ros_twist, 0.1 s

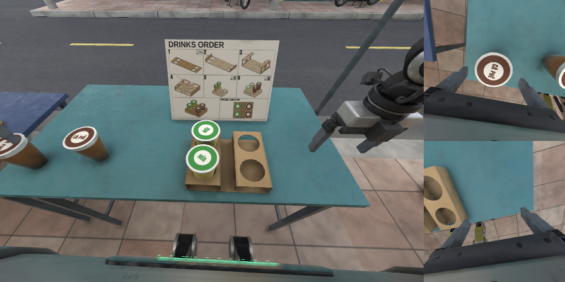R 338 -300 167, 0 -1 -100, 1 -100 1, 110. L 348 626 143, 0 0 -100, 0 -100 0, 110. Base. Head 2 52. Camera 115 3 460, 62 3 -79, 4 -100 0

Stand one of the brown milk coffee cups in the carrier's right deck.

right_twist: {linear: {x: 0.000, y: 0.000, z: 0.000}, angular: {x: 0.00, y: 0.00, z: 0.00}}
right_gripper: {position: 0.110}
left_twist: {linear: {x: 0.005, y: 0.004, z: -0.092}, angular: {x: 0.00, y: 0.00, z: 0.00}}
left_gripper: {position: 0.110}
cmd_vel: {linear: {x: 0.000, y: 0.000}, angular: {z: 0.00}}
head: {pan: 0.00, tilt: 0.00}
